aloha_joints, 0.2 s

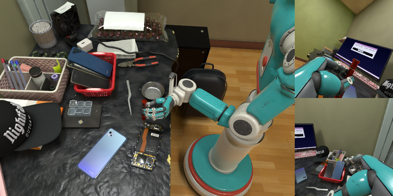R joints 84 44 -37 91 -89 71 -128, 423 -96 344, -5 79 -61, 99 10 5, 63, tips 10 -8 81, 14 69 82, 3 70 83, -8 70 80, -19 69 68. L joints 16 13 -26 88 95 84 -12, 393 234 104, 92 40 2, 39 -88 -26, 6, tips 12 -25 81, 13 -42 84, 2 -40 83, -9 -39 81, -14 -26 40. Torso joints 298. Camera 300 585 632, 15 -59 -80, -96 -27 2
[0.278, 0.220, -0.449, 1.532, 1.666, 1.472, -0.201, 0.10, 0.012, -0.025, 0.081, 0.013, -0.042, 0.084, 0.002, -0.040, 0.083, -0.009, -0.039, 0.081, -0.014, -0.026, 0.040, 1.465, 0.774, -0.651, 1.583, -1.551, 1.247, -2.233, 1.00, 0.010, -0.008, 0.081, 0.014, 0.069, 0.082, 0.003, 0.070, 0.083, -0.008, 0.070, 0.080, -0.019, 0.069, 0.068, 0.298]

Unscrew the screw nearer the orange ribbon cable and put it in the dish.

[0.149, 0.396, -0.450, 1.720, 1.760, 1.259, -0.151, 0.00, 0.011, -0.039, 0.075, 0.013, -0.032, 0.081, 0.003, -0.035, 0.081, -0.008, -0.038, 0.080, -0.014, -0.026, 0.040, 1.465, 0.775, -0.651, 1.584, -1.551, 1.247, -2.233, 1.00, 0.010, -0.008, 0.081, 0.014, 0.069, 0.082, 0.003, 0.070, 0.083, -0.008, 0.070, 0.080, -0.019, 0.069, 0.068, 0.298]
